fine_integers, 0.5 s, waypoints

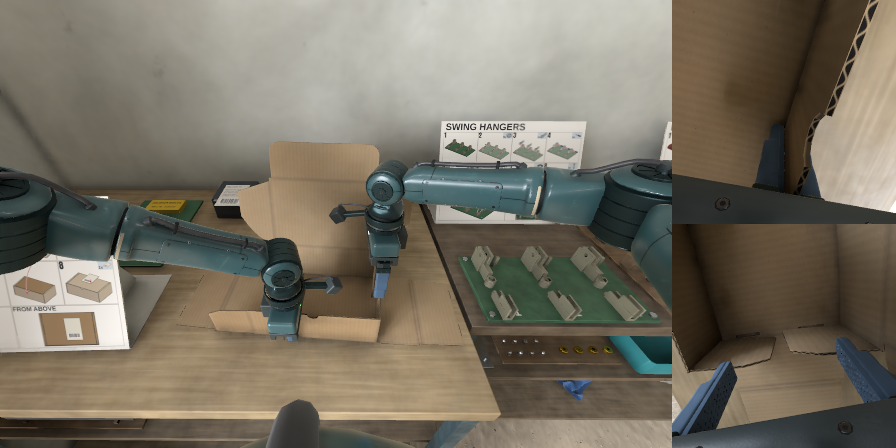R 482 -138 100, -6 2 -100, 99 -12 -6, 92. L 418 41 15, 1 0 -100, -99 15 -1, 3. Base. Camera 111 -9 542, 77 -9 -63, -12 -99 0
48189,-13850,10024,-23147,-20492,488,9202,41833,4149,1521,-20391,23798,-94,308,0,0,0

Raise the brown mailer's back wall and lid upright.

47223,-14051,8105,-22635,-21590,58,8257,41852,4245,134,-20630,23663,82,0,-43,15,-1
